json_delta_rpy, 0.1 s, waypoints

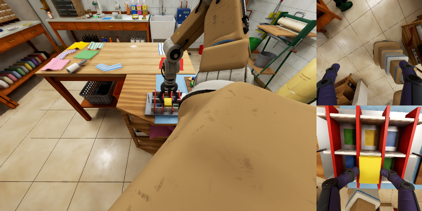R 224 -481 76, -1 -1 -100, -87 -49 1, 43, tips 0 -29 146, 0 30 147. L 330 335 340, 0 0 -100, 0 -100 0, 126, tips 0 75 146, 0 -74 147. Base. Head -60 50. Camera 54 -68 565, 32 -55 -77, -87 -50 0

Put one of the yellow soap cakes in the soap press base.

{"right": {"position": {"x": 0.1, "y": 0.1, "z": 0.3}, "grip": 0.23, "thumb": {"thumb_x": 0.0, "thumb_y": 0.5, "thumb_z": -0.5}, "index": {"index_x": 0.0, "index_y": -2.0, "index_z": 0.0}}, "left": {"position": {"x": 0.6, "y": -0.2, "z": -0.2}, "rotation": {"roll": 0.0, "pitch": -0.1, "yaw": 0.0}}, "base": {"forward": 0.3, "left": 0.2, "turn_left": 0.0}, "head": {"pan": 0.9, "tilt": -0.1}}
